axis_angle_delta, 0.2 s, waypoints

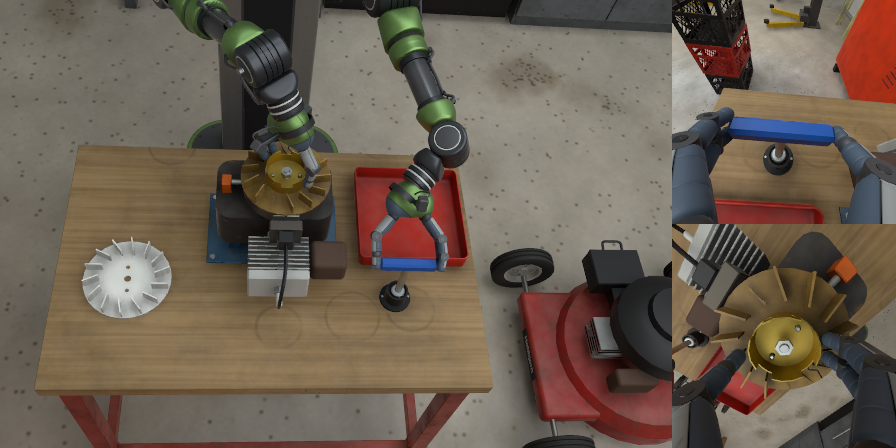R 481 45 230, 0 0 -100, -69 -72 0, 84, tips 0 -52 146, 12 50 147, -12 50 147. L 635 276 147, 82 0 -57, 1 -100 0, 104, tips 0 59 145, 12 -62 147, -12 -62 147. Base. Camera 1284 -2 1319, -53 10 -84, 3 99 10

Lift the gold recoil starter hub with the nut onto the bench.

right position: 0.0 0.0 -0.1; gripper: 8.2; thumb: 0.0 0.2 0.0; index: 0.0 -0.1 0.0; middle: 0.0 -0.1 0.0
left position: -0.1 -0.1 -0.3; gripper: 8.9; thumb: 0.0 -3.2 -0.1; index: 0.0 2.9 0.1; middle: 0.0 2.8 0.1
base: 0.0 0.0 0.0
